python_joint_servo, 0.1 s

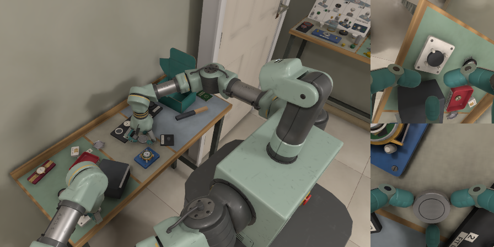R joints 83 7 -101 67 -118 90 -153, 567 -12 4, 0 1 -100, 99 11 0, 48, tips 0 -32 133, 28 16 133, -28 17 133. L joints 61 74 -60 138 104 -110 -23, 396 346 119, 32 5 -95, 45 87 20, 31, tips 0 23 133, 20 -12 132, -20 -11 132. Torso joints 386. Base. Camera -68 442 918, 46 -52 -72, -71 -70 5
right.servo_j([1.450, 0.129, -1.767, 1.166, -2.065, 1.575, -2.667])
right.gripper.move(0.048)
right.move_thumb(0.000, -0.032, 0.133)
right.move_index(0.028, 0.016, 0.133)
right.move_middle(-0.028, 0.017, 0.133)
left.servo_j([1.061, 1.291, -1.041, 2.401, 1.814, -1.921, -0.401])
left.gripper.move(0.031)
left.move_thumb(0.000, 0.023, 0.133)
left.move_index(0.020, -0.012, 0.132)
left.move_middle(-0.020, -0.011, 0.132)
torso.move(0.386)
base.move(0.000, 0.000, 0.000)

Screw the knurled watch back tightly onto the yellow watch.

right.servo_j([1.449, 0.130, -1.767, 1.168, -2.066, 1.574, -2.666])
right.gripper.move(0.039)
right.move_thumb(0.000, -0.028, 0.133)
right.move_index(0.024, 0.014, 0.133)
right.move_middle(-0.024, 0.014, 0.133)
left.move_thumb(0.000, 0.024, 0.132)
left.move_index(0.021, -0.012, 0.132)
left.move_middle(-0.020, -0.012, 0.132)
